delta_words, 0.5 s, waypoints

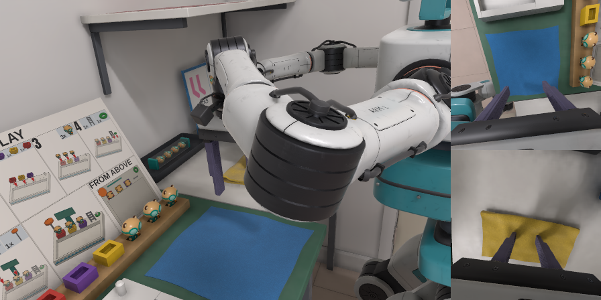R 52 441 917, 0 100 0, 43 0 90, 53. L 7 342 577, 4 100 7, -89 0 45, 90. Base. Camera 459, -3 40 92, 100 8 0

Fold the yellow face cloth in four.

R left 1 down 4 near 3 tipaway 0 close 21 L right 0 tipaway 0 B500500500
